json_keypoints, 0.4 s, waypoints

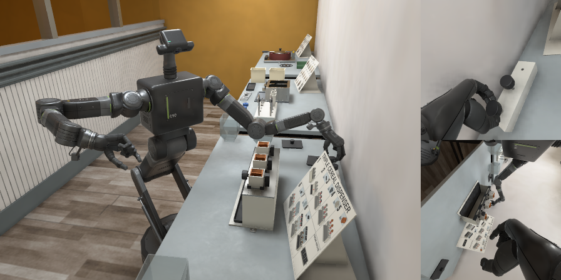R 438 -399 342, 82 28 -51, -32 95 2, 29, tips 15 17 124, 15 78 126, 6 44 74, -10 40 65, -22 39 59. L 574 544 105, 0 0 -100, -99 -17 0, 29, tips 15 -23 124, 24 -66 126, 6 -67 125, -10 -40 60, -21 -39 54. Base. Camera 1384 -723 831, -76 52 -40, 58 81 -4
{"right": {"points": [340.5, -432.9, 402.8, 446.2, -422.5, 341.7, 430.6, -375.9, 342.5], "thumb": [14.6, 16.5, 124.2], "index": [15.0, 77.7, 125.6], "middle": [6.5, 43.6, 74.4], "ring": [-9.6, 40.4, 65.5], "little": [-21.6, 39.1, 59.3]}, "left": {"points": [573.9, 544.3, 224.5, 550.3, 540.2, 104.4, 598.3, 548.4, 104.6], "thumb": [15.3, -23.1, 124.3], "index": [24.1, -66.4, 125.7], "middle": [6.3, -67.2, 125.0], "ring": [-9.5, -40.1, 60.2], "little": [-20.5, -39.2, 54.3]}, "base": [0.0, 0.0, 0.000]}

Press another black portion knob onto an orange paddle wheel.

{"right": {"points": [340.3, -432.9, 402.9, 446.0, -422.4, 341.8, 430.4, -375.9, 342.6], "thumb": [14.7, 16.3, 124.3], "index": [15.0, 77.9, 125.6], "middle": [6.4, 43.5, 73.6], "ring": [-9.6, 40.4, 65.6], "little": [-21.2, 39.2, 58.9]}, "left": {"points": [573.7, 545.0, 242.1, 557.5, 542.2, 122.0, 590.8, 547.8, 122.1], "thumb": [17.3, -48.0, 117.3], "index": [22.2, -52.3, 121.8], "middle": [5.6, -55.1, 121.0], "ring": [-9.5, -41.1, 57.3], "little": [-20.9, -40.2, 51.6]}}
